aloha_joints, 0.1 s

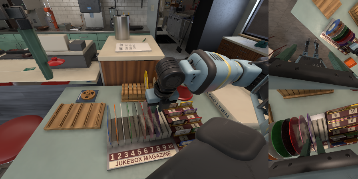R joints 110 70 -86 135 82 -93 87, 379 -303 184, 19 -8 -98, -37 -93 1, 20. L joints 138 16 -69 92 -59 115 -93, 362 48 465, 0 0 -100, 0 -100 0, 110. Torso joints 465. Base. Head -32 38. Camera 149 -46 555, 67 -42 -62, -53 -85 0
[2.403, 0.286, -1.212, 1.600, -1.025, 2.005, -1.615, 1.00, 1.917, 1.214, -1.498, 2.359, 1.430, -1.624, 1.516, 0.18, 0.465, 0.000, 0.000, 0.000, -0.560, 0.667]

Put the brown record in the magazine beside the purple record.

[2.403, 0.286, -1.212, 1.601, -1.025, 2.005, -1.614, 1.00, 1.929, 1.213, -1.485, 2.354, 1.449, -1.637, 1.511, 0.18, 0.465, 0.000, 0.000, 0.000, -0.559, 0.667]
